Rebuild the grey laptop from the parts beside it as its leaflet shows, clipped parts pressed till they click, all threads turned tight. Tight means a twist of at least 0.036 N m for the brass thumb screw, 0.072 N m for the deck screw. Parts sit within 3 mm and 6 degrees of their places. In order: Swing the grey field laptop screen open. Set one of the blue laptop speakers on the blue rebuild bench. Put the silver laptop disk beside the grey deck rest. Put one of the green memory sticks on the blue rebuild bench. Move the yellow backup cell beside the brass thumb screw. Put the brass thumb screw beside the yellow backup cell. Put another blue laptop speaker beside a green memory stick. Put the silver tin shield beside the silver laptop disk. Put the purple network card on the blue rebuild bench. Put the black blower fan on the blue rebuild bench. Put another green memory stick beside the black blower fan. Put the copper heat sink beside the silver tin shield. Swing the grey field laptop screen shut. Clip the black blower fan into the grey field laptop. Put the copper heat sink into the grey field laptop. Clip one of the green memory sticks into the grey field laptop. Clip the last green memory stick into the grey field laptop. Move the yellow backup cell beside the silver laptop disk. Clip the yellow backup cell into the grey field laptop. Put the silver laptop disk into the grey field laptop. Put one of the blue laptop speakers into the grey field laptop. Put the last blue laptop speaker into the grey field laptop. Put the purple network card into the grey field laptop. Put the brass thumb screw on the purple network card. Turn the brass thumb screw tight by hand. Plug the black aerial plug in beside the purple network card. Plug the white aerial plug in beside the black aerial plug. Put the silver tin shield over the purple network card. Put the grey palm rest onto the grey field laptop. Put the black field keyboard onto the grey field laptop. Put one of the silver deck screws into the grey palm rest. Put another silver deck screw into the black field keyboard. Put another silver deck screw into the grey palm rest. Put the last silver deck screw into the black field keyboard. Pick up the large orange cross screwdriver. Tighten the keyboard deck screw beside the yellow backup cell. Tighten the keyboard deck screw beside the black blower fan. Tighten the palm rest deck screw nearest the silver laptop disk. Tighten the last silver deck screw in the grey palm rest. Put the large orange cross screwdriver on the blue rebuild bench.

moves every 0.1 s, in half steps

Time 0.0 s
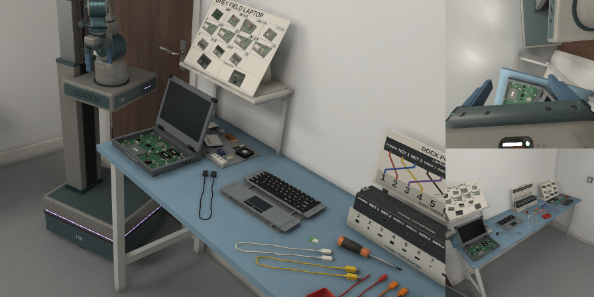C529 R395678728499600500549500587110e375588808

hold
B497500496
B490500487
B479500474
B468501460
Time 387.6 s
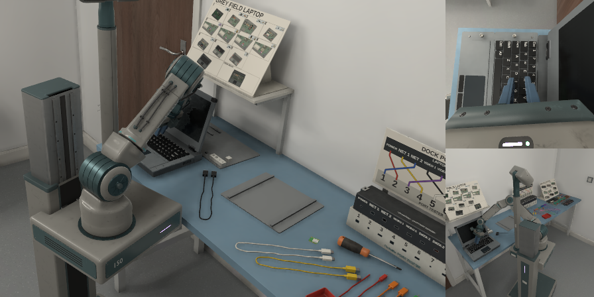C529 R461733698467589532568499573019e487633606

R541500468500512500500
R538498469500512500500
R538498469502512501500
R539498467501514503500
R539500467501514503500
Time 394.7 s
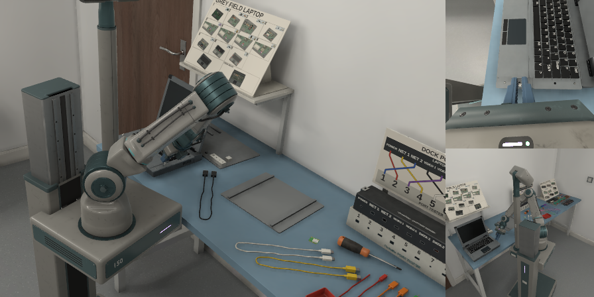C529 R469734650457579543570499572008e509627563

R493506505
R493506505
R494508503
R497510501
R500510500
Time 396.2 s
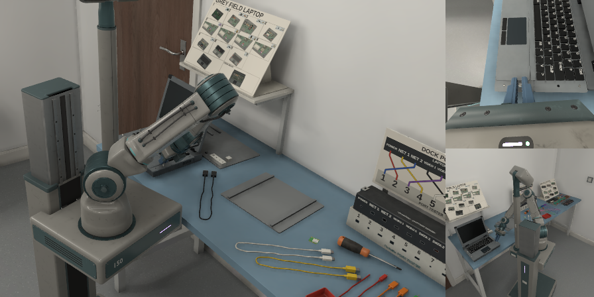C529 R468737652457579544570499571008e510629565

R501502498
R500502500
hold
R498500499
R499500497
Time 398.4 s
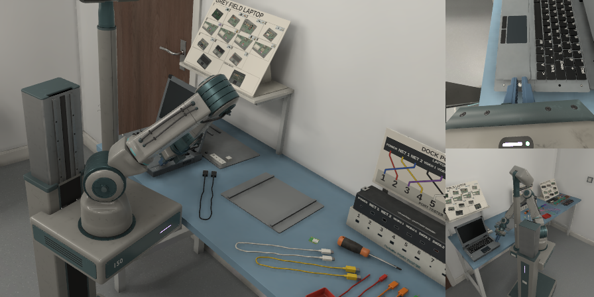C529 R468738651457579544570499571008e511630566

R500500500500500500510
R500500500499500502506
hold
R500500500500500500500
R500496500
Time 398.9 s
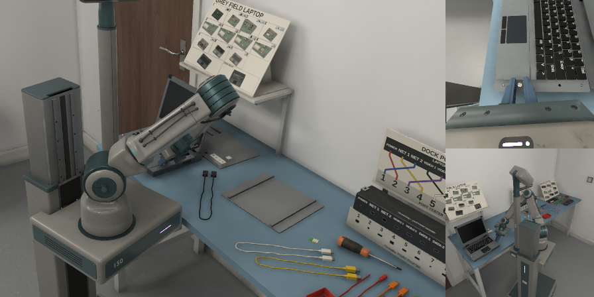C529 R468738651456579544570500571014e511630566

R498490499
R503482499
R511474504500502500500
R523472513500504500506
R538480522502506501500
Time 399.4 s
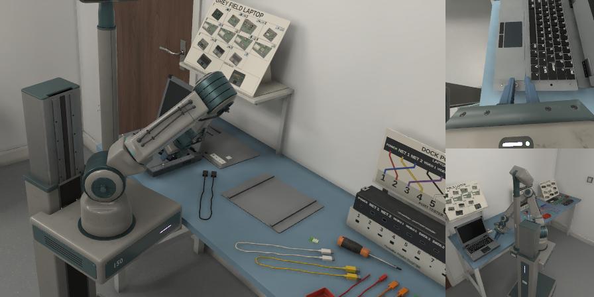C529 R471733653457579545572499570020e509627563

R552488529502508501500
R559494533502510501500
R559496533503510499500
R561496534504510500500
R562496533503510502500
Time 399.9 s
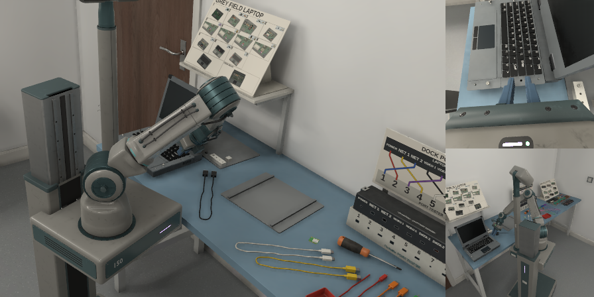C529 R487731662461577550577498563020e512631564

R561496534502510501500
R561496534502510501500e515522506
R559496533503510502500
R562498533503512502500
R561496534504512500500
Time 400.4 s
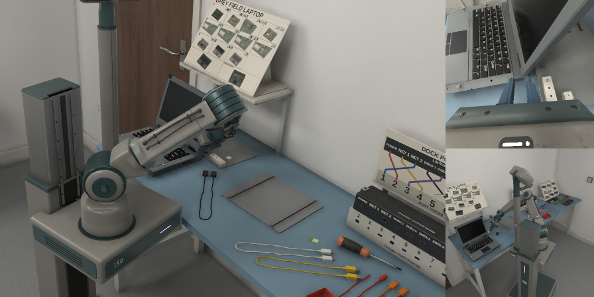C529 R504731671465576555583499555020e515637566

R557498537503512502500
R553500541504516505500
R542508544506520506500
R529516542506520506500
R518522533506518506500
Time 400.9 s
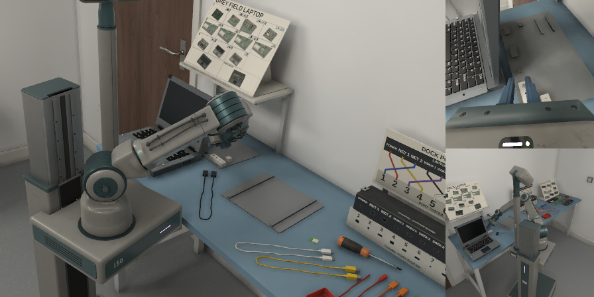C529 R515733682470572563591500542020e518644571

R507522520
R502516505502504501500
hold
hold
R500500500
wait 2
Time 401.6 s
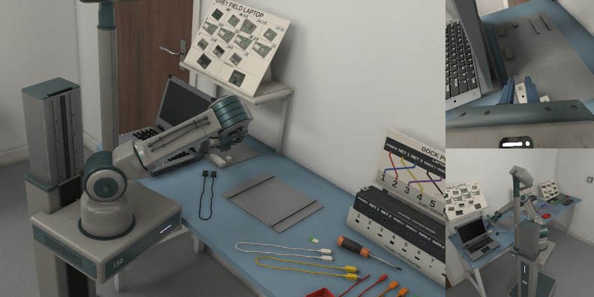C529 R515736683472570565592501539020e520647572

Re490486510
Re480474519
Re475470525
Re474472526
Re473474528
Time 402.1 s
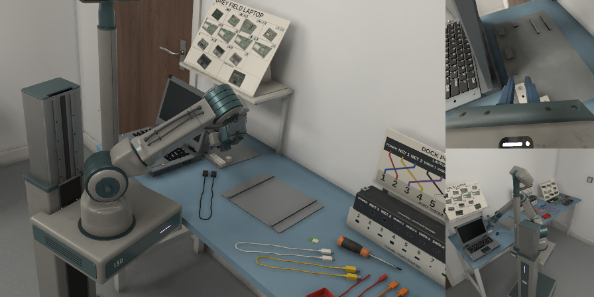C529 R515736683472570565592501539020e515641577

R499500502e472474530
Re468474532
Re465474533
Re462474536
Re460476539
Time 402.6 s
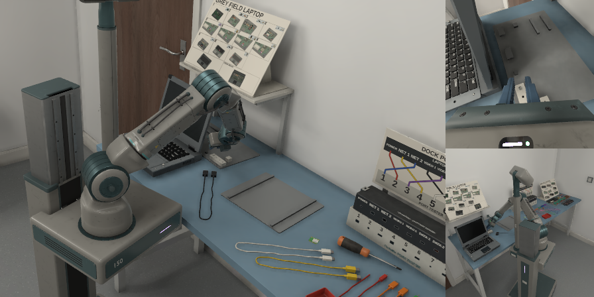C529 R515736683472570565592501539020e506635586

Re458480543
Re454482545
R497500501501500498500e450486548
Re455490543
R500500500
